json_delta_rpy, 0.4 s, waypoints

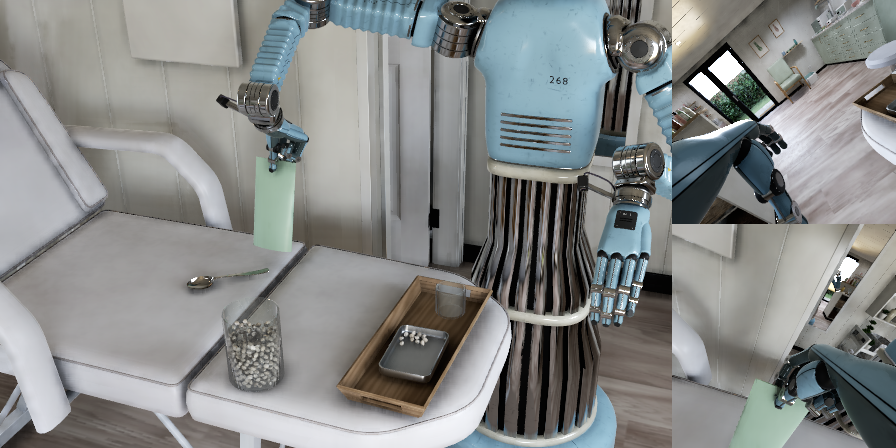R 267 -537 229, 15 -29 -95, -97 16 -21, 0, tips 16 81 126, 26 94 127, 7 97 126, -9 65 58, -21 63 51. L 514 211 184, 0 0 -100, -100 0 0, 108, tips 16 -23 126, 25 -155 127, 7 -155 127, -11 -156 122, -28 -156 103. Camera 1861 310 1002, -81 -36 -46, -39 92 -4

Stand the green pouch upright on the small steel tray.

{"right": {"position": {"x": 26.2, "y": 118.4, "z": 17.5}, "rotation": {"roll": 7.2, "pitch": 0.2, "yaw": -26.9}, "thumb": {"thumb_x": 2.3, "thumb_y": 15.0, "thumb_z": -6.0}, "index": {"index_x": -2.9, "index_y": -10.2, "index_z": -3.8}, "middle": {"middle_x": -1.3, "middle_y": -6.3, "middle_z": -2.4}, "ring": {"ring_x": -0.3, "ring_y": 0.4, "ring_z": -0.1}, "little": {"little_x": 0.7, "little_y": 0.0, "little_z": -0.3}}, "left": {"position": {"x": 0.0, "y": 0.1, "z": 0.2}, "rotation": {"roll": 0.0, "pitch": -0.1, "yaw": 0.0}}}
